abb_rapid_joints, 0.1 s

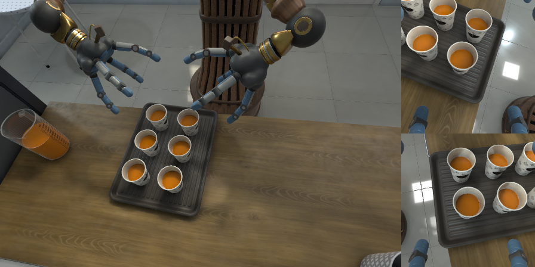R joints 65 81 -82 96 118 -62 80, 755 -255 209, 24 73 -63, 61 -62 -49, 195, tips 0 -110 179, 109 0 179, 0 109 179, -109 0 179. L joints -45 110 111 97 -67 -99 15, 764 -5 214, 16 -76 -64, -49 -62 62, 195, tips 0 110 179, 110 0 179, 0 -110 179, -110 0 179. Torso joints 303. Camera 1185 64 717, -47 -14 -87, -14 99 -8
T_ROB_R: MoveAbsJ [65.0,81.4,-82.4,95.8,118.1,-61.6,80.0], vmax, fine, tool0;
T_ROB_R: g_MoveTo 195.4;
T_ROB_R: Set_thumb [0.0,-109.6,178.9];
T_ROB_R: Set_index [109.4,0.0,179.0];
T_ROB_R: Set_middle [0.0,109.4,179.0];
T_ROB_R: Set_ring [-109.4,0.0,179.0];
T_ROB_L: MoveAbsJ [-45.0,109.6,110.6,96.7,-67.1,-98.9,15.1], vmax, fine, tool0;
T_ROB_L: g_MoveTo 195.4;
T_ROB_L: Set_thumb [0.0,109.7,178.9];
T_ROB_L: Set_index [109.7,0.0,178.8];
T_ROB_L: Set_middle [0.0,-109.8,178.8];
T_ROB_L: Set_ring [-109.8,0.0,178.8];
Set_torso [302.8];

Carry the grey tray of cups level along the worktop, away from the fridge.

T_ROB_R: MoveAbsJ [66.0,80.4,-83.5,96.3,120.3,-58.5,85.9], vmax, fine, tool0;
T_ROB_L: MoveAbsJ [-45.0,108.9,112.9,96.5,-63.6,-99.1,13.0], vmax, fine, tool0;
